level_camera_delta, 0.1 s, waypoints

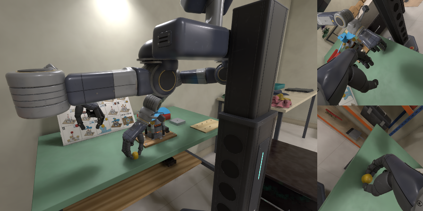R -111 369 575, 0 100 0, -80 0 -60, 23, tips 15 25 125, 24 64 126, 7 63 126, -10 40 66, -22 39 60. L -286 235 576, 0 100 0, -96 0 -28, 40, tips 15 -19 124, 24 -74 125, 7 -74 125, -10 -40 66, -22 -39 59. Base. Camera 388, 0 26 97, 100 2 0

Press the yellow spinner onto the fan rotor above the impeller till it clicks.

R500499501500500500483t501513497i500494498m500493497r500500500l500501499 L500500500500502500500t500500500i500500500m500500500r500500500l500500500 B500500500
